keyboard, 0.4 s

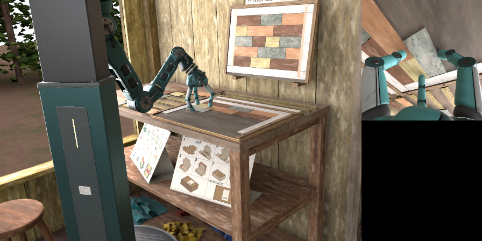R 55 420 1593, 8 99 7, -94 5 33, 76, tips 0 -46 152, 40 23 152, -40 23 152. Base. Camera 452, -2 29 96, 100 8 0

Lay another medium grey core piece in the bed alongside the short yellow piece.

> a2 r10 w5 x12 thumb 0 8 0 index -6 -4 0 middle 7 -4 0
